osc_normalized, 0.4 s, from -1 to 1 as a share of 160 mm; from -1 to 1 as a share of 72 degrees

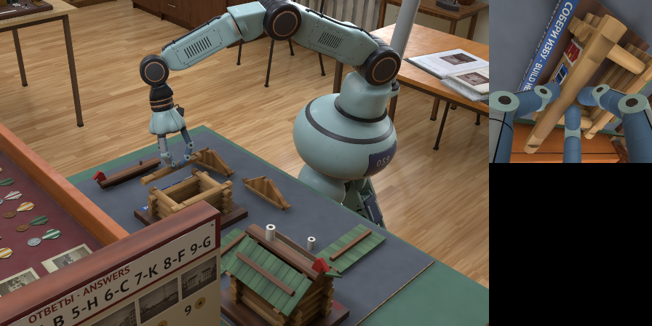R -188 -621 140, 31 -1 -95, 95 -1 31, 18, tips 0 -21 147, 12 10 144, -12 10 144. Base. Camera 888 -1419 965, -61 60 -53, 69 72 2

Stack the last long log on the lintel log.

[0.137, 0.008, -0.096, 0.003, 0.001, -0.008, 0.95, 0.000, 0.000, 0.000, 0.000, 0.000, 0.000, 0.000, 0.000, 0.000, 0.000, 0.000, 0.000]
